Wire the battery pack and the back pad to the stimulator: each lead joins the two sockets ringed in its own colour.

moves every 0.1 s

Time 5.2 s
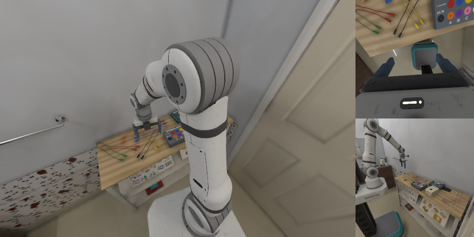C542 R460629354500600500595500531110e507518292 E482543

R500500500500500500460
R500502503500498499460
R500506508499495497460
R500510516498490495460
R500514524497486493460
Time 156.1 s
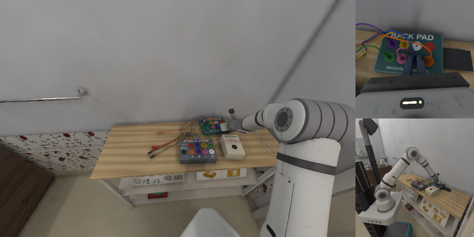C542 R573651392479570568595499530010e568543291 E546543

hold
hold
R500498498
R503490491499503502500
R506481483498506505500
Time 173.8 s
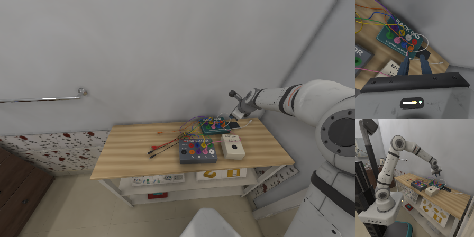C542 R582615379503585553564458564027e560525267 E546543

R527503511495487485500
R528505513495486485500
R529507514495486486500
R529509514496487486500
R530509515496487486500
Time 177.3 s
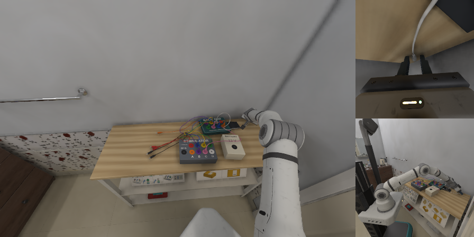C542 R644662414550571550430500572027e584577309 E546543

hold
R500502499500500500473
hold
hold
hold
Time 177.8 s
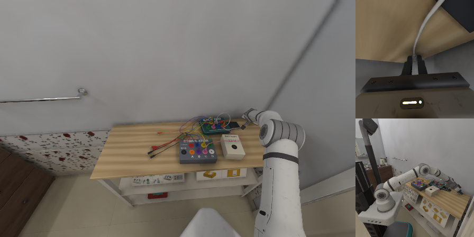C542 R645662414551570550430500572011e584576309 E546543

hold
hold
R499502501
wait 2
R498493500500502503500
R497484498500505507500
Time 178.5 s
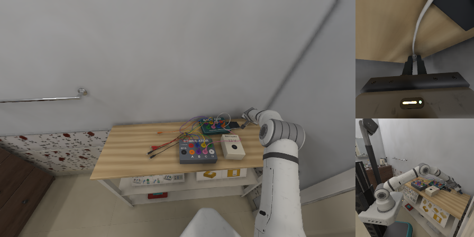C542 R644661413550571549431499572011e583576309 E546543

R492472493499508511500
R486467488499509515500
R477465483499510516500
R472467478499511517500
R468470474499511517500
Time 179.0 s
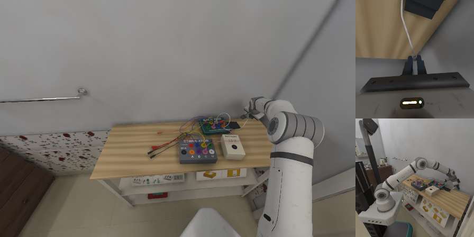C542 R634644405537584540449482584011e581563303 E546543

R467474473499511517500
R465478472498511517500
R464480471498511517500
R463482470499511517500
R463484470499511517500
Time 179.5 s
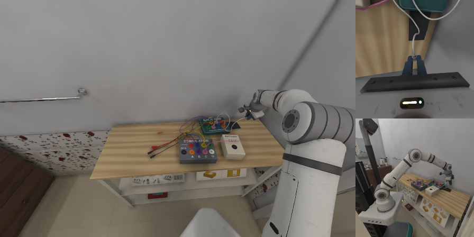C542 R615633391517592534473471592011e575546292 E546543

R462486470498511517500
R462488469498511517500
R462489469499511517500
R462491468499511517500
R462492468499511517500
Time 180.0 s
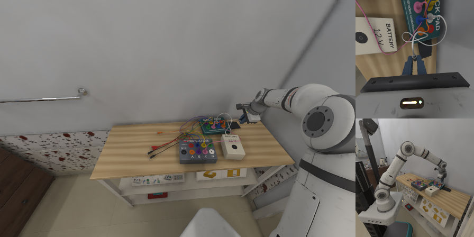C542 R595627375495595531501469595011e569534279 E546543

R461493469498511517500
R461495469498511517500
R461497468498511516500
R461498468499511516500
R461499468499510517500
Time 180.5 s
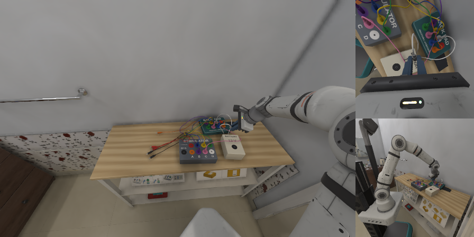C542 R575625359474591533528474592011e564525266 E546543

R462502469499510517500
R462505469499511517500
R462509469499511517500
R463513470499511517500
R468519474499510517500
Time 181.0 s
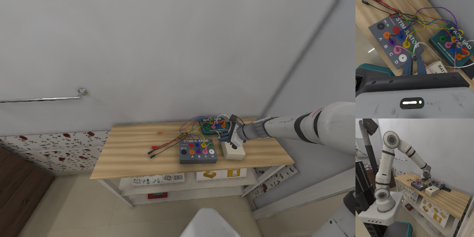C542 R555629343455580539552488585011e560520255 E546543

R474523479499510516500
R484523487499509514500
R492520494499508511500
R498512498499505507500
hold
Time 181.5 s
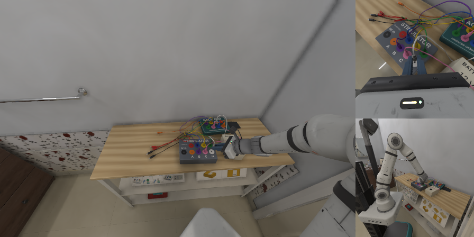C542 R549639338446571545564500577011e562522260 E546543

R500500500
hold
hold
hold
R499507498
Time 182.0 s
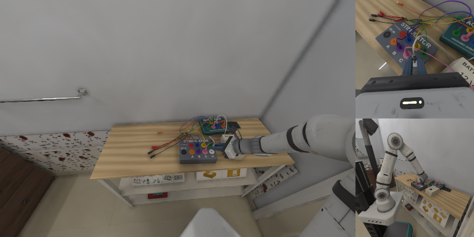C542 R549639339446571545564500577011e562523261 E546543

R499514497
R499515498
R500510500
R500506500
R500504500
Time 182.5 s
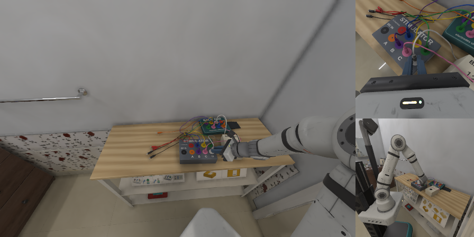C542 R549645338445571545564500577011e564525265 E546543

R499504500
R499504500
hold
R500503500
hold
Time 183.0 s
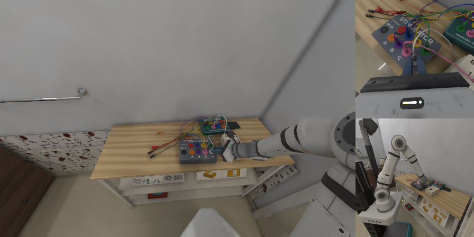C542 R549645338445570545564500577011e564525266 E546543

hold
hold
R499504500
R499509500
R499512500
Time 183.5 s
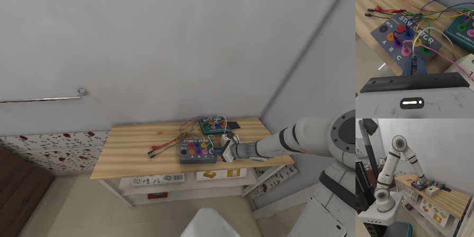C542 R548646339445570545564500577011e564526267 E546543

R499514500
hold
hold
R499506500
R499503500
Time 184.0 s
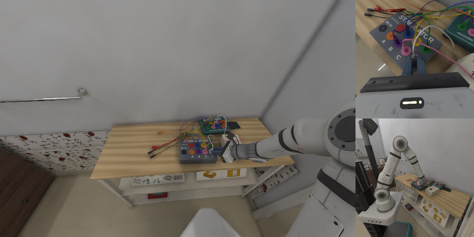C542 R549648338445570546564500577011e565527268 E546543

hold
hold
R499503500499499499510
R499503500499499499509
hold
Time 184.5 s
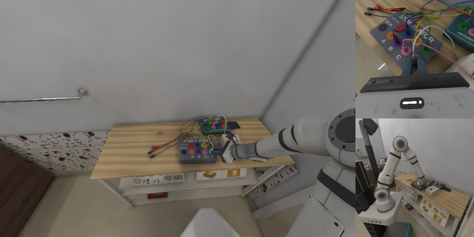C542 R548648338445570545563500578017e565526268 E546543

hold
R501499500499501500500
R507491495497503500500
R514481489494505501500
R521469484490508501500
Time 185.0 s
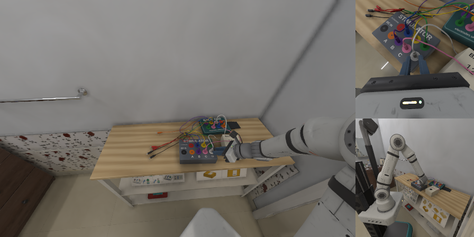C542 R552643335447573543567505574020e564524263 E546543

R525461482486512502514
R526455481485513502500
R525452482484513502500
R524452486484513502500
R519454489484513502500
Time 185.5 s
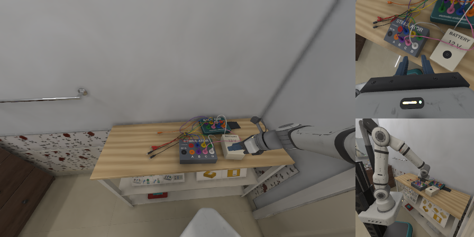C542 R565619327453582534582525552034e559517242 E546543

R505465495484513502500
R489478501484513502500
R474490507484513502500
R466497510485513502500
R459502512485513502500
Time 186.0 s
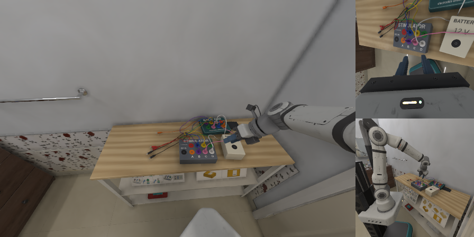C542 R555611329457588521589538523034e555516239 E546543

R455506514485514502500
R452509515484514503500
R451510515485514503500
R449511516485513503500
R448512516485513502500
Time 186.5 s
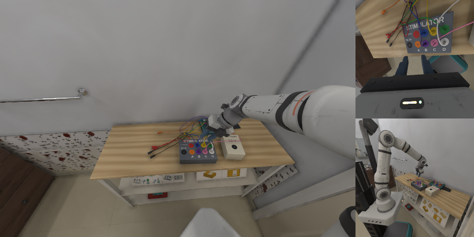C542 R533616336457590508590543493034e551518250 E546543

R448513517485513502500
R448514517485514503500
R447514516485514503500
R448514516485514503500
R448514516485513503500
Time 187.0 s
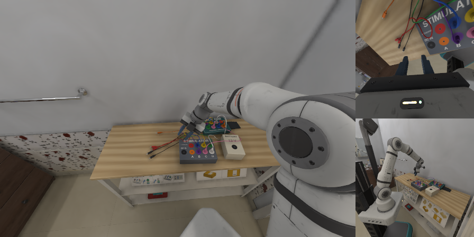C542 R503623345454588493581539457034e543525268 E546543

R449515516484513503500
R451516516484514503500
R453517515485514503500
R457518514485514502500
R461520513485513502500
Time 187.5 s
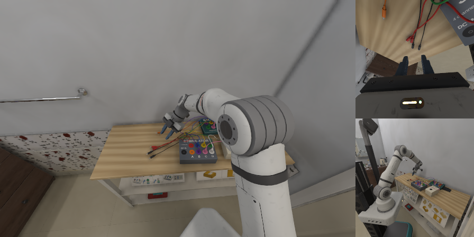C542 R478632353447583480566525429034e532538285 E546543

R468523511485513503500
R475525508485514503500
R481527506485514503500
R486527504486513502500
R493526503487511502500
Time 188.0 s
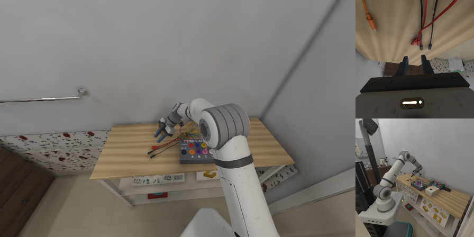C542 R467646357439574473546506412034e526551297 E546543

R497522502490509502500
R499513501494506501500
hold
hold
hold
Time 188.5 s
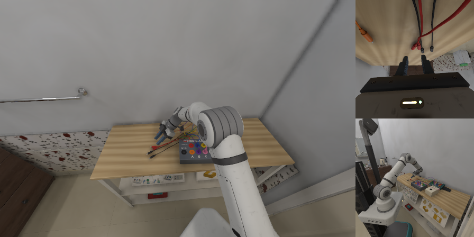C542 R467650357436571472540500408034e526556301 E546543

R501499499500503500494
R501498498500507500500
R501497497501512500500
R501497497501515500500
R502497496500517500500
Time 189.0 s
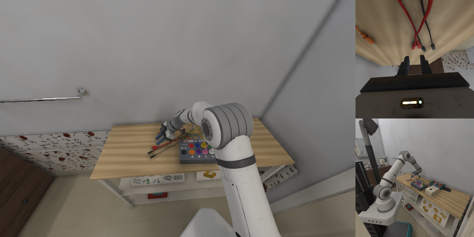C542 R467649356431571484523500403028e527551297 E546543

R503498495500517500500
R502501495500517500500
R501502496500517500500
R501503498500515500500
R501503499500512500500
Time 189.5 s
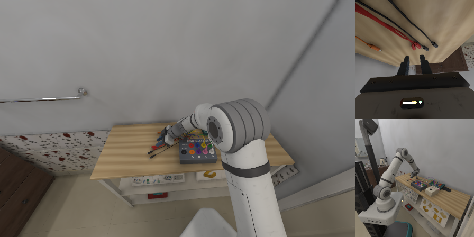C542 R468650354430571505494500400028e528543290 E546543

R501502500500507500500
hold
hold
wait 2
R486506501500497500492
R473513502500494500500
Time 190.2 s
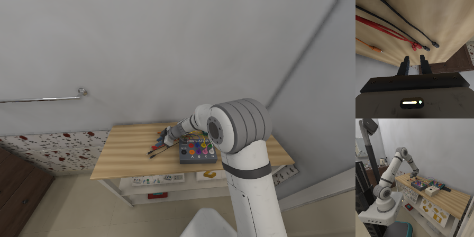C542 R466651355430571507491500400028e527543290 E546543

R465518503500493500500
R469517502500493500500
R481516501
R494515501
R506509500
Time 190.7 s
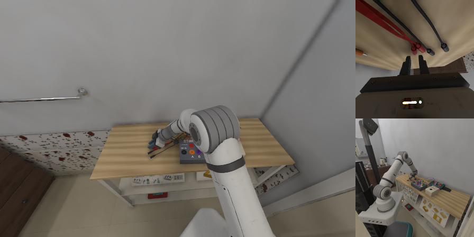C542 R454659356430571500500500400020e520552295 E546543

R513504500
R516501500
R517500500
R517501500
R516502500
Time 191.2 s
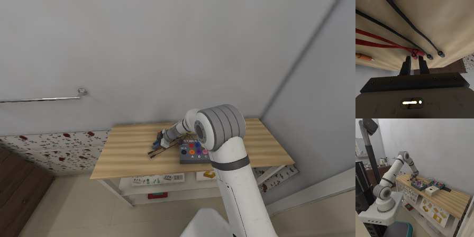C542 R461661356429571500500500400020e523551296 E546543

R510502500
hold
R495502500
R490502500
R491504500
